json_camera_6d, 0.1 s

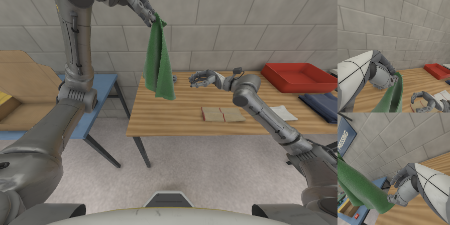R 119 -152 563, -94 23 25, -1 -77 64, 30, tips 15 28 134, 25 74 135, 7 74 135, -11 74 131. L -55 -321 382, 72 36 59, -1 86 -51, 0, tips 18 -48 132, 20 -64 136, 7 -61 136, -11 -55 131. Base. Head 0 49. Camera 622, 0 -66 -75
{"right": {"position": [0.119, -0.152, 0.563], "rotation": [-0.342, -0.595, -0.728, -0.015, -0.771, 0.637], "gripper": 0.030, "thumb": [0.015, 0.028, 0.134], "index": [0.025, 0.074, 0.135], "middle": [0.007, 0.074, 0.135], "ring": [-0.011, 0.074, 0.131]}, "left": {"position": [-0.055, -0.321, 0.382], "rotation": [0.691, -0.360, -0.627, -0.015, 0.860, -0.510], "gripper": 0.000, "thumb": [0.018, -0.048, 0.132], "index": [0.020, -0.064, 0.136], "middle": [0.007, -0.061, 0.136], "ring": [-0.011, -0.055, 0.131]}, "base": [0.000, 0.000, 0.000], "head": [0.001, 0.848]}

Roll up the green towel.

{"right": {"position": [0.119, -0.152, 0.563], "rotation": [-0.342, -0.595, -0.728, -0.015, -0.771, 0.637], "gripper": 0.030, "thumb": [0.015, 0.028, 0.134], "index": [0.025, 0.074, 0.135], "middle": [0.007, 0.073, 0.135], "ring": [-0.011, 0.074, 0.131]}, "left": {"position": [-0.055, -0.321, 0.382], "rotation": [0.691, -0.361, -0.627, -0.014, 0.860, -0.510], "gripper": 0.000, "thumb": [0.021, -0.074, 0.118], "index": [0.021, -0.041, 0.126], "middle": [0.006, -0.050, 0.130], "ring": [-0.011, -0.056, 0.131]}, "base": [0.000, 0.000, 0.000], "head": [0.000, 0.848]}
